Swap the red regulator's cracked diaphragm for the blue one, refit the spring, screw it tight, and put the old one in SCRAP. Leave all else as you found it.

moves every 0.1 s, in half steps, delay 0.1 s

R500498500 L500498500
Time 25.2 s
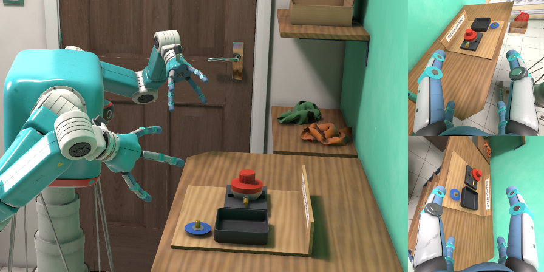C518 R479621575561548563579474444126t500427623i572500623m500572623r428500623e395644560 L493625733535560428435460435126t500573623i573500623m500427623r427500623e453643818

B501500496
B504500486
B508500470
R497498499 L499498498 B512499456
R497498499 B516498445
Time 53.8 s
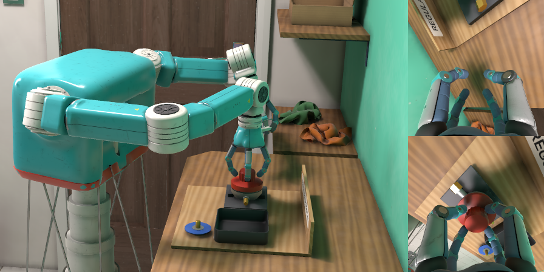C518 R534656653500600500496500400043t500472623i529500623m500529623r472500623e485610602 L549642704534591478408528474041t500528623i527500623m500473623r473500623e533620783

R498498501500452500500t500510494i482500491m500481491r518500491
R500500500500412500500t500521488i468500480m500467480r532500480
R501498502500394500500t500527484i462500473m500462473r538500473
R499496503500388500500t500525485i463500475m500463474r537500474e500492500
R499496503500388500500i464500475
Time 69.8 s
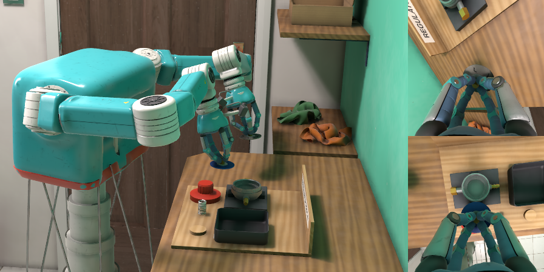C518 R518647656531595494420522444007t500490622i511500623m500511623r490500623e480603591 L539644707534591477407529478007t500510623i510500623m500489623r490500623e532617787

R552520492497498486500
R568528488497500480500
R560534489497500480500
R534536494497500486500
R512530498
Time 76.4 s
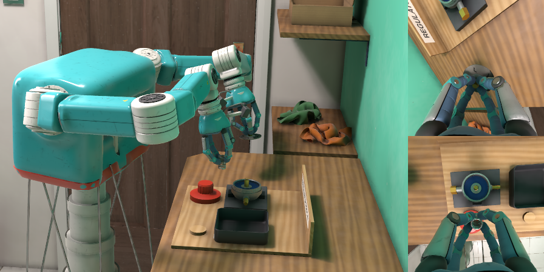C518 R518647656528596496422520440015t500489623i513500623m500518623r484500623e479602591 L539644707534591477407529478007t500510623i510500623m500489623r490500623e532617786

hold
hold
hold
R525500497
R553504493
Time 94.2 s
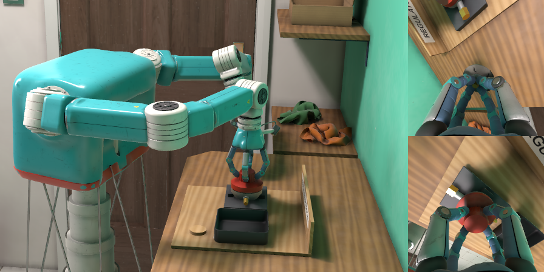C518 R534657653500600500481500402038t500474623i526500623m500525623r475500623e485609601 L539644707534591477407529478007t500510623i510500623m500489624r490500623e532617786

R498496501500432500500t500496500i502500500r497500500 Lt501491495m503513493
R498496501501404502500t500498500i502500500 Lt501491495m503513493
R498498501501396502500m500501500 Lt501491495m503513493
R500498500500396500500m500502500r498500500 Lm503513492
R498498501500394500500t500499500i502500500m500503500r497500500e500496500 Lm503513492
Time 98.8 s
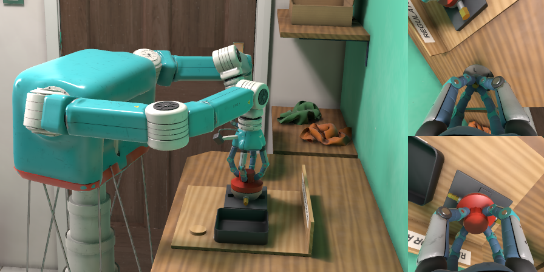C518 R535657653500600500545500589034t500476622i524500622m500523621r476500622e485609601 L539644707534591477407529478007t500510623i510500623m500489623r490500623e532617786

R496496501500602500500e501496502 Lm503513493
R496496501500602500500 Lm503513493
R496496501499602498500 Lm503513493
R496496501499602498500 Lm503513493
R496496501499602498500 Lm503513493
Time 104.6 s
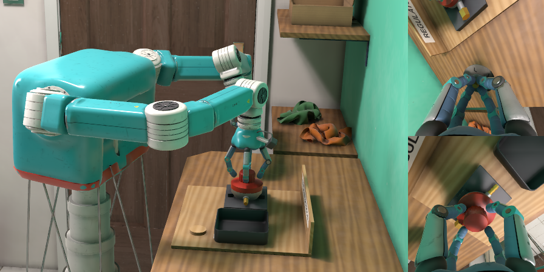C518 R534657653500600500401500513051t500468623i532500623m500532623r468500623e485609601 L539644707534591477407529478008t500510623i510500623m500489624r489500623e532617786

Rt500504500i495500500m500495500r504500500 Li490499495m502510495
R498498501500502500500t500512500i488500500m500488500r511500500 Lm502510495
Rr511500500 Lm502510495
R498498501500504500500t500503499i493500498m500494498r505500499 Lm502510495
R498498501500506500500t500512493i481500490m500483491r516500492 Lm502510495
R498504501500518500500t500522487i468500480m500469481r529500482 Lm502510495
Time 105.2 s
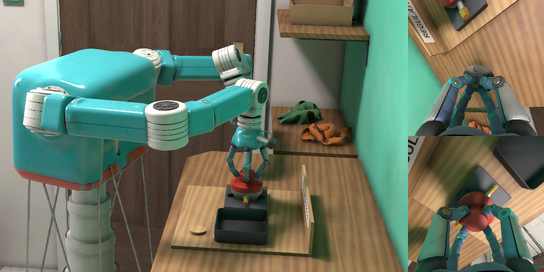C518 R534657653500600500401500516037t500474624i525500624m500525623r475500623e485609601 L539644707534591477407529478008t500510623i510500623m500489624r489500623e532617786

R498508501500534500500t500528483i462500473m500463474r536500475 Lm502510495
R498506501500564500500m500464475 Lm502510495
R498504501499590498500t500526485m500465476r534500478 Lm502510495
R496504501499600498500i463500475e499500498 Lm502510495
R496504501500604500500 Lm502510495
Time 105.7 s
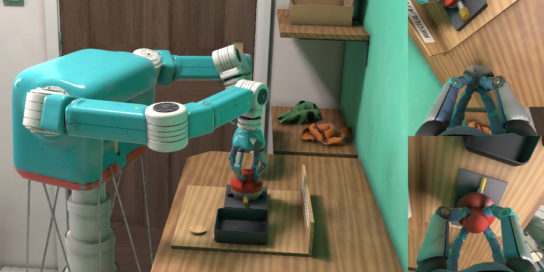C518 R534657653500600500424500565034t500476622i524500622m500523622r477500621e485610601 L539644707534591477407529478008t500510623i510500623m500489624r489500623e532617786

R496504501500604500500 Lm502510495
R496504501500604500500 Lm502510495
R496504501499604498500e500500500 Lm502510495
R496504501499604498500 Lm502510495
R496504501500604500500 Lm502510495
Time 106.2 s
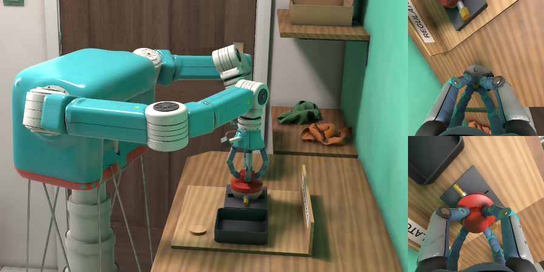C518 R535657653500600500510500600034t500476622i524500622m500523622r476500621e485609601 L539644707534591477407529478008t500510623i510500623m500489624r489500623e532617787

R496504501500604500500 Lm502510495
R496504501499604498500e499500498 Lm502510495
R496502501499604498500 Lm502510495
R496502501500604500500 Lm502510495
R496502501500604500500r535499477 Lm502510495
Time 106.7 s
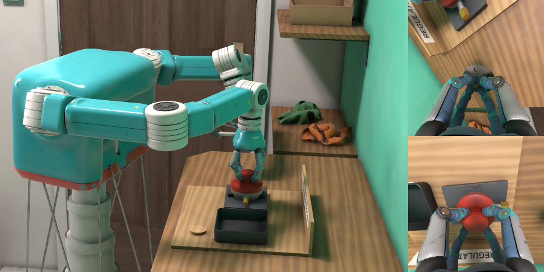C518 R535657653500600500587500549034t500476622i524500622m500523622r476500622e485609601 L539644707534591477407529478008t500510623i510500623m500489624r489500623e532617786

R496502501499604498500 Lm502510495
R494502502499602498500e499500498 Lm502510495
R494502502499604498500 Lm502510494
R496502501500604500500 Lm502510494
R496502501500604500500 Lm502510495
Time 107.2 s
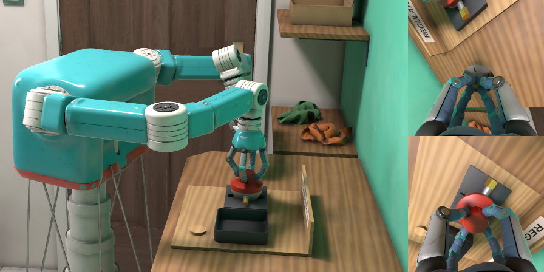C518 R535657653500600500590500456034t500476622i524500622m500523622r476500622e485609601 L539644707534591477407529478008t500510623i510500623m500489623r489500623e532617787

R496502501497600499500e501500502 Lm502510495
R497502503497584499500 Lm502510495
R497502503500564500500 Lm502510495
R496502501500558500500 Lm502510495
R496502501500552500500 Lm502510495
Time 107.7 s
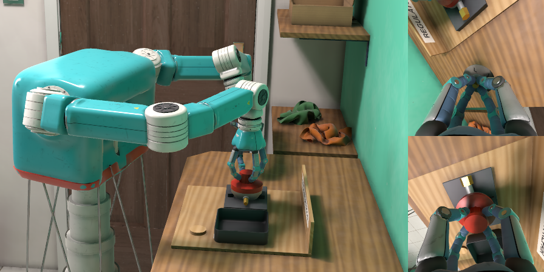C518 R534658653500600500535500406034t500476622i524500622m500523622r477500621e485610601 L539644707534591477407529478008t500510623i510500623m500489623r489500623e532617787

R497502503500534500500 Lm502510495
Lm502510495
Lm502510495
Lm502510495
R496500501t500520490i471499483m500471484r528499484 Lm502510495
R496496501t500507497i489500496m500489496r511500496 L498496501m502510495
R496492501500504500500t500499500i501500500m500501500r499500500 Lm502510495
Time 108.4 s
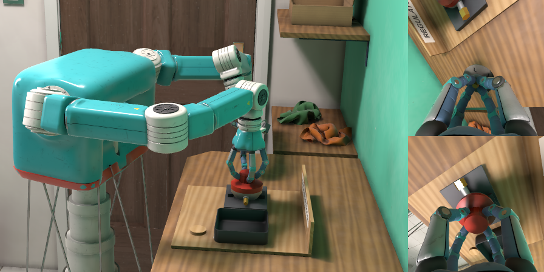C518 R534658653500600500519500402034t500476622i524500622m500524622r476500622e485610601 L539644707534591477407529478008t500510623i510500623m500489623r489500623e532617787

R496490501t500498500i501500500m500501500r498500500 Lm502510495
R498488501500502500500t500497500i502500500m500502500r497500500 L497494497m502510495
R497472499t500496500i502500500m500503500r496500500 L497490474500508500500m502510495
R495456493497500499500t500487501i513500500m500513500r487500501 L495488446502516499500m502510495
R483452464496502495500t500487501i516500500m500515500r486500501e483470464 L494486419502524499500m502510495
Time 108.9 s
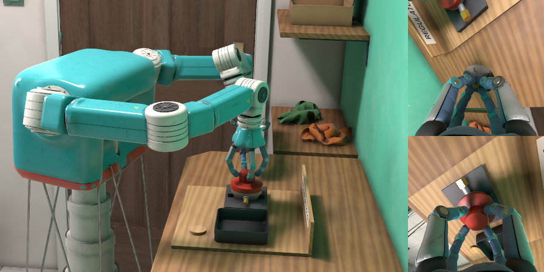C518 R534655653500600500518500402042t500472622i528500623m500528623r473500622e485609601 L539643705533591476406529480008t500510623i510500623m500489623r489500623e533617784

R468458435495502491500t500490501i512500500m500511500e468468435 L492484401502530499500m502510495
R460468414494500489500i505500500e455482418 L491486393501532497500m502510495
R458480409492500490500t500498500r497500500e449488419 L493492392501532497500m502510495
R458488407492502490500e440492418 L493498394499532498500i489500494m502511494r511500494
R458488407492502490500t500499500e436494423 L493498394499532496500i490500495m502510495
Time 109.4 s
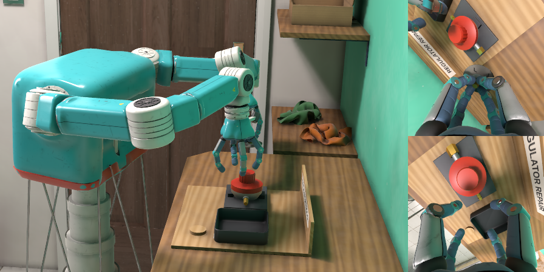C518 R527646636508600495517493402068t500459623i541500623m500541623r459500623e476602585 L537640678527592470405530506008t500510623i510500623m500489623r489500623e537615760

R456490408492500490500 L491502395498532494500i489500494m502511494r512500494
R456494408492500490500 L491506395498532494500t500493496i488500493m502513493r513500493
R456494408494500489500 L493510394498532494500t501492496i486500493m502514493r515500492
R456494408494500489500 L494514396498532494500m502514493
R458496407492502490500 L493516398496532495500m502514493
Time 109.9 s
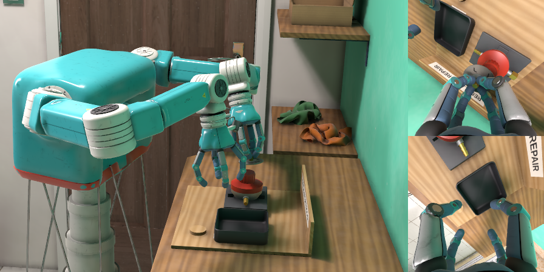C518 R515644610518598488515485402069t500459623i541500623m500541623r459500623e456601565 L536642649520590462412534534007t500510623i510500623m500489623r489500623e534614737

R458496407492502490500 L492520396495532493500i486500492m502514493
R456496408492500490500 L493526398495530493500m502514493
R456496408494500489500 L493528405495530493500m502514492
R458496409494502489500e399480479 L494526426495524493500i487500492m502514492
R460496413492502490500 L495520446496518495500m502514492
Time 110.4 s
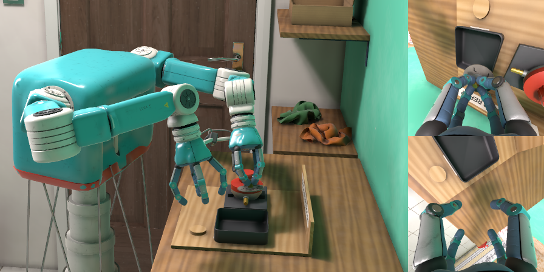C518 R504644584527594482513477403069t500459623i541500623m500541623r459500623e430600554 L534649620512588455427539557007t500510623i510500623m500489624r490500623e523614715

R466494429493500492500 L497510474m502513493
R475494449496500495500 L497502492499502498500t500494497i490500495m502509495r510500495
R486496473499500496500 Lm502509495
Lm502510495
Lm502510495
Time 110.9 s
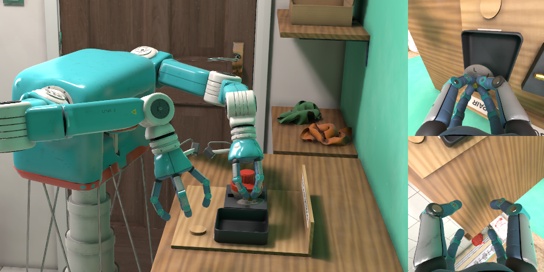C518 R497643567534591477511472405069t500459623i541500623m500541623r459500623e412596553 L534652613511587453433542562008t500510623i510500623m500489623r489500623e518615709

Lm502510495
Lm502510495
Lm502510495
R500498500 Lm502510495
R500500500 Lm502510495
Lm502510495
Lm502510495
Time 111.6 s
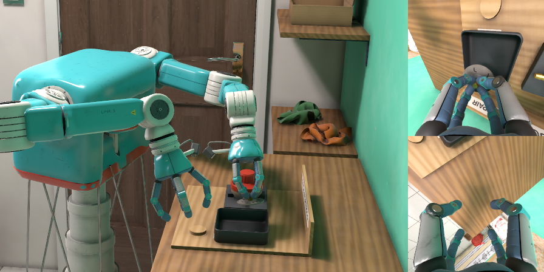C518 R497643567534591477511472405069t500459623i541500623m500541623r459500623e412596553 L534652613511587453433542562008t500510623i510500623m500489623r489500623e518615709

Lm502510495
Lm502510495
L495504498m502510495
L486520490m502510495
L481540488501500502500m502510495
L481558490m502510495r511500494
L489560493503500501500m502510495e483538489
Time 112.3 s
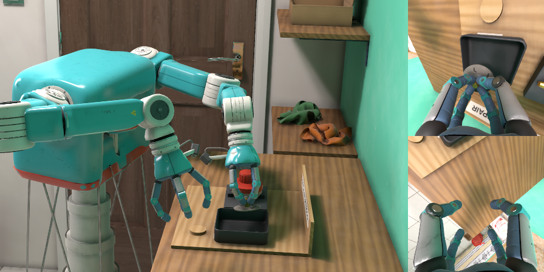C518 R497644567534591477511472405069t500459623i541500623m500541623r459500623e412596553 L532657611511588453433541562008t500510623i510500623m500489623r489500623e517617707

L494544496m502510495
L496530499m502510495
L499522503m502510495
L499512503m502510495
Lm502510495
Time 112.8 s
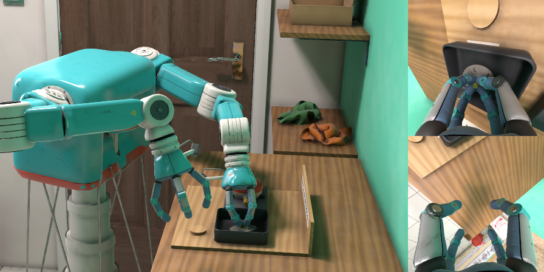C518 R497644567534591477511472405069t500459623i541500623m500541623r459500623e412596553 L530669610510588454433540562008t500510623i510500623m500489623r489500623e514624706

Lm502510495
L498498501m502510495
Lm502510495
Lm502510495
Lt500496498i492500496m501508496r508500496
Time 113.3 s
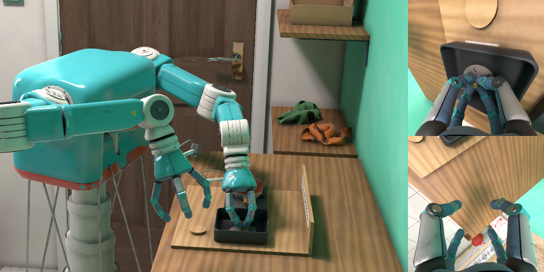C518 R497644567534591477511472405069t500459623i541500623m500541623r459500623e412596553 L530670610510588454433540562008t500510623i510500623m500489624r489500623e514625706

L498496501t500499500i497500499m500503499r503500499
L500494500t500501500i501500500m500499500r499500500
Lt500502500i502500500m500498500r498500500
L498492501t500503499i503500499m500497499r497500499
L498470501t500504500i504500500m500496500r496500500
L496444501t500512500i512500500m500489500r488500500
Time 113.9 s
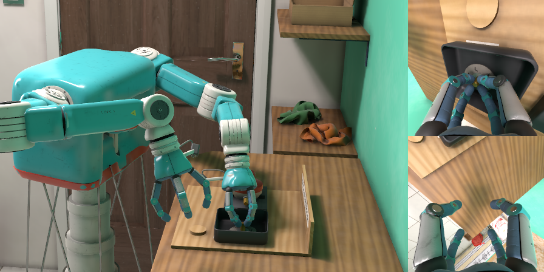C518 R497644567534591477511472405069t500459623i541500623m500541623r459500623e412596553 L530669610510588454433540562013t500513623i513500623m500486624r487500623e514624706

L480426514t500515501i516500500m500485500r485500500
L461418527i513500500
L445418537r492500500
L437426542
L433430544e520478525
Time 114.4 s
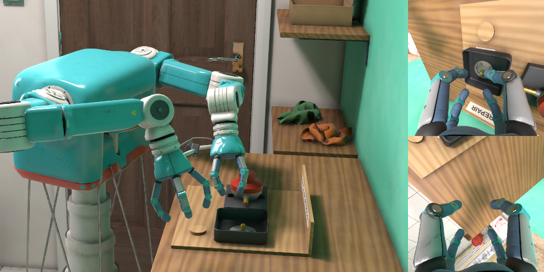C518 R497644567534591477511472405069t500459623i541500623m500541623r459500623e412596553 L521649616510588454433540562044t500528624i529500623m500472624r472500623e520616711

L437434542
L450446533
L464460524
L481478513
hold
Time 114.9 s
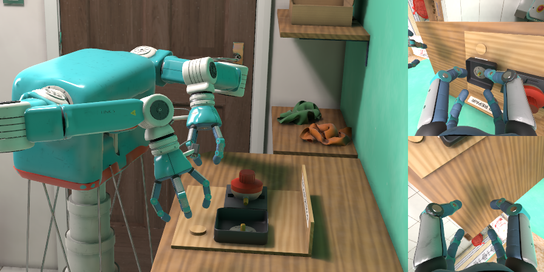C518 R497644567534591477511472405069t500459623i541500623m500541623r459500623e412596553 L508635625510588454433540562045t500529624i529500623m500471624r471500623e523609715

hold
hold
hold
hold
hold
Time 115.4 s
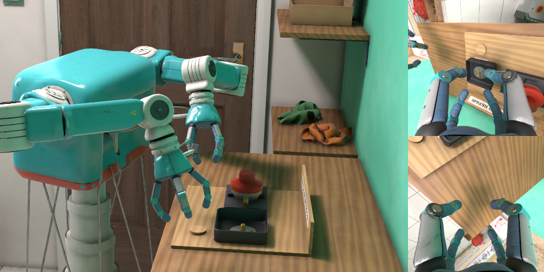C518 R497644567534591477511472405069t500459623i541500623m500541623r459500623e412596553 L508635626510588454433540562045t500529624i529500623m500471624r471500623e524609715

hold
L498496501
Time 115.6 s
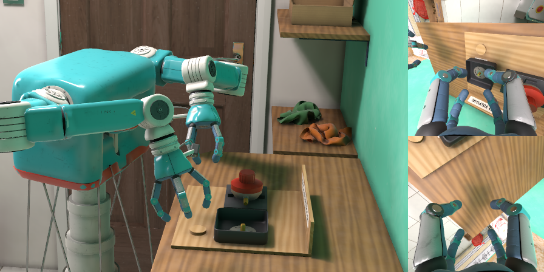C518 R497644567534591477511472405069t500459623i541500623m500541623r459500623e412596553 L508635626510588454433540562045t500529624i529500623m500471624r471500623e524609715

done
